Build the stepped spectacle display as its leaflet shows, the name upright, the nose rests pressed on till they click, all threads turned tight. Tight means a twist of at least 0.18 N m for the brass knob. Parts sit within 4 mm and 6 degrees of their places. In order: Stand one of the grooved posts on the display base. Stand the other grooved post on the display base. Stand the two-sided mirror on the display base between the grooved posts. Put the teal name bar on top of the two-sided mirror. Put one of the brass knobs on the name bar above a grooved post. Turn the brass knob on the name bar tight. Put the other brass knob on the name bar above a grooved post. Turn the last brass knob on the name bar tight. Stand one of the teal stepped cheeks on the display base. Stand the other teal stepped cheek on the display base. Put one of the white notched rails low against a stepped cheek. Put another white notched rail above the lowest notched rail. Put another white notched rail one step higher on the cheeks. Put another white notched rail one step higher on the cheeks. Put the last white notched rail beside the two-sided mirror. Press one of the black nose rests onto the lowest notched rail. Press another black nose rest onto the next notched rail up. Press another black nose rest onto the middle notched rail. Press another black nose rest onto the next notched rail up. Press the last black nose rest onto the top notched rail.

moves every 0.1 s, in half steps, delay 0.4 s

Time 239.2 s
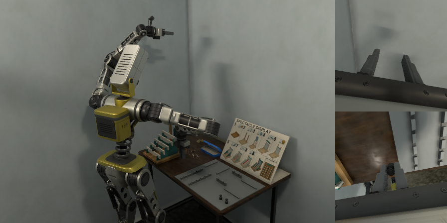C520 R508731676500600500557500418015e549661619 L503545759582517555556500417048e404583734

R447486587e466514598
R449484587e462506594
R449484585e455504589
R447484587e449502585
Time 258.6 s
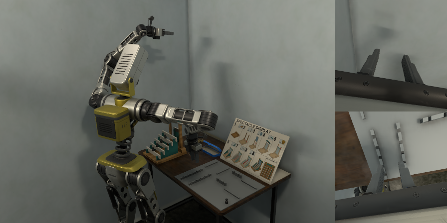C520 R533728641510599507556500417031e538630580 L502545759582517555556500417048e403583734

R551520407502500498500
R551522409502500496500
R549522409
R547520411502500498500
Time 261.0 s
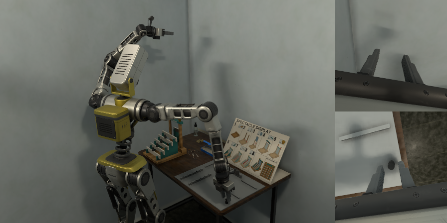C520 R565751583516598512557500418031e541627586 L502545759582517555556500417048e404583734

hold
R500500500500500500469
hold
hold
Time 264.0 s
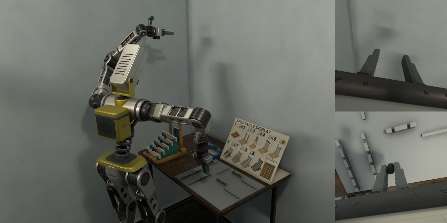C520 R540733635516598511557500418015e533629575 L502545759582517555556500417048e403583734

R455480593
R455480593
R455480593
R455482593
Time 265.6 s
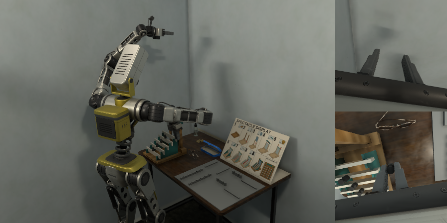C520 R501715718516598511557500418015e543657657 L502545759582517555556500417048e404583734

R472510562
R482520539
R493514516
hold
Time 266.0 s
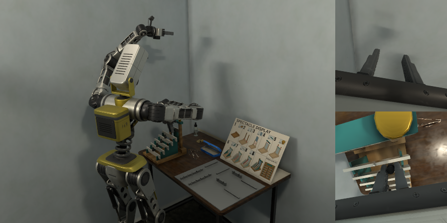C520 R493711736516598511557499418015e531656675 L502545759582517555556500417048e403583735

hold
hold
R500502500
R500504500
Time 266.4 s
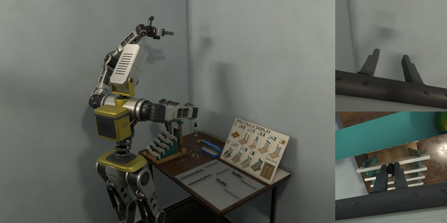C520 R491714741516598511557500418015e527657678 L502545759582517555556500417048e403583735

R500506500498500500500
R498506500
R498508500
R500510500
R500510500
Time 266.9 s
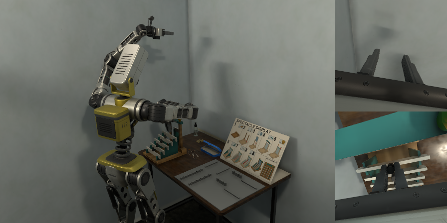C520 R491715741516598511557500418015e526657678 L502545759582517555556500417048e403583735

R500510500
R500510500
R500510500
R500510500
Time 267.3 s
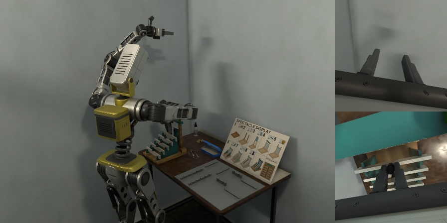C520 R491716741516598511557500418015e526658678 L502545759582517555556500417048e403583735

R500514498e500498502
R500518498
R502522498
R502524498
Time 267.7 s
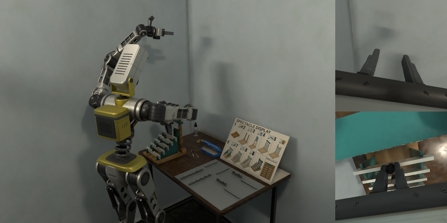C520 R490718741516598511557500418015e526659678 L502545759582517555556500417048e403583735

R502530496
R502502498
hold
hold
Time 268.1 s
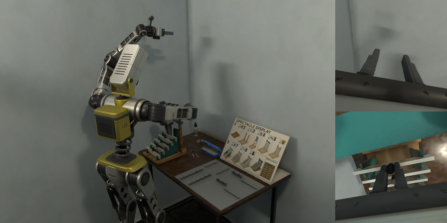C520 R490718741516598512557500418015e526658679 L502545758582517555556500417048e403583734

hold
hold
hold
R502498498
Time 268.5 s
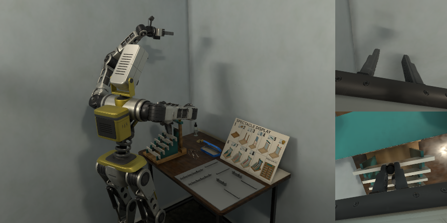C520 R490719741516598511557500418015e526658678 L503545759582518555556500417048e404583734

R502494498
hold
hold
hold
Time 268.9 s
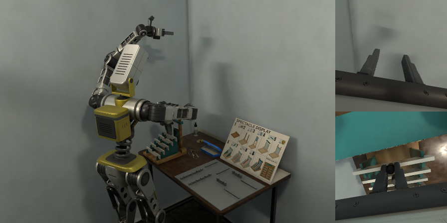C520 R490719741516598511557500418015e526658678 L502545759582517555556500417048e404583734

R500502500
R500506500500500500513
hold
hold
hold
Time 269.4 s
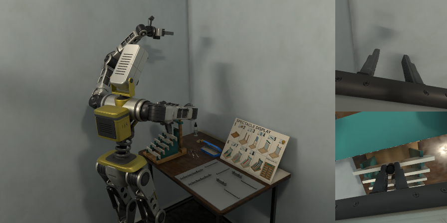C520 R491718741516598511557499418015e526658678 L502545759582517555556500417048e404583734

hold
hold
hold
R500482500
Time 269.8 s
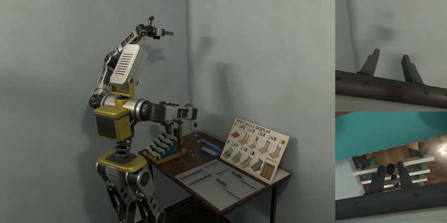C520 R491719741516598510557499418028e526658678 L502545759582517555556500417048e404583734

R498458498
R493434488
R486420473500500500532
R475428447e519470491
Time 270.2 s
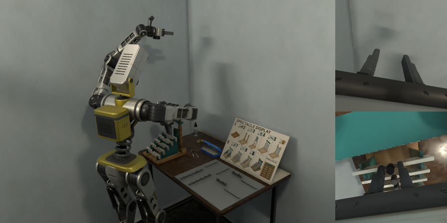C520 R491718741516598510557499418028e526658678 L502545759582517555556500417048e404583734

R464446426e517480489
R457456414e517470491
R457460414e512458497
R464470426e508454500
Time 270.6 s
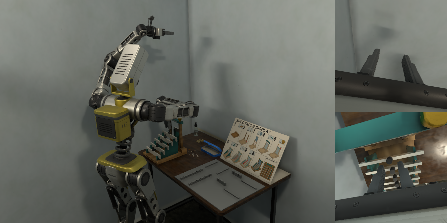C520 R488703736516598511557500418051e529651677 L502545759582517555556500417048e403583734

R473480444e506464500
R486490471e500480502
R496498492
hold
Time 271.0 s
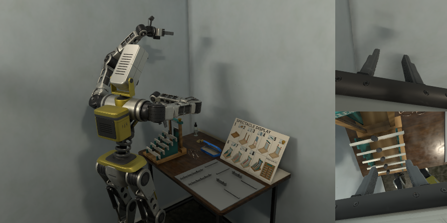C520 R479693718516598512557500418060e532643676 L502545759582517555556500417048e403583735

hold
hold
hold
hold
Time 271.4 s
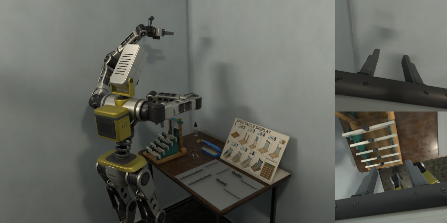C520 R476691713516598511557500418060e533641676 L503545759582517555556500417048e404583734

hold
hold
hold
hold
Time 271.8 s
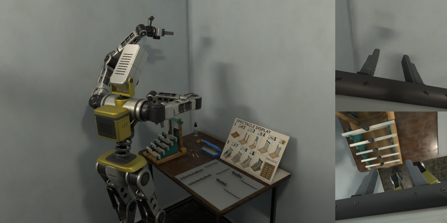C520 R476691713516598511557500418060e533641676 L503545759582517555556500417048e404583734

hold
hold
hold
hold
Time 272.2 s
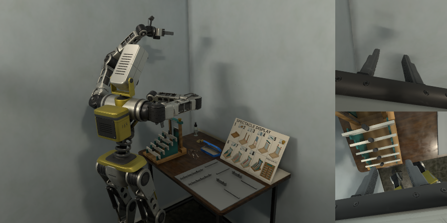C520 R476691713516598511557500418060e533641676 L502545759582517555556500417048e404583734

done
